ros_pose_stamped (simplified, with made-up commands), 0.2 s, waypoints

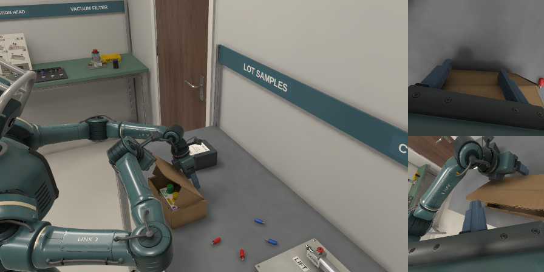R 454 56 261, 52 66 -54, 47 -75 -46, 0. L 634 90 66, 25 -22 -94, -4 -98 21, 88. Base. Camera 194 -849 864, 40 77 -50, 89 -45 2
right_pose: {position: {x: 0.4540, y: 0.0558, z: 0.2607}, orientation: {x: -0.867, y: -0.142, z: -0.354, w: 0.321}}
right_gripper: {position: 0.0000}
left_pose: {position: {x: 0.6337, y: 0.0896, z: 0.0661}, orientation: {x: 0.986, y: -0.006, z: 0.127, w: 0.109}}
left_gripper: {position: 0.0885}
base: {forward: 0.0000, left: 0.0000, turn_left: 0.000}

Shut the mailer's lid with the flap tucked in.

right_pose: {position: {x: 0.4540, y: 0.0555, z: 0.2589}, orientation: {x: -0.867, y: -0.141, z: -0.355, w: 0.320}}
left_pose: {position: {x: 0.6339, y: 0.0895, z: 0.0651}, orientation: {x: 0.985, y: -0.006, z: 0.130, w: 0.110}}
base: {forward: -0.0001, left: 0.0000, turn_left: 0.000}
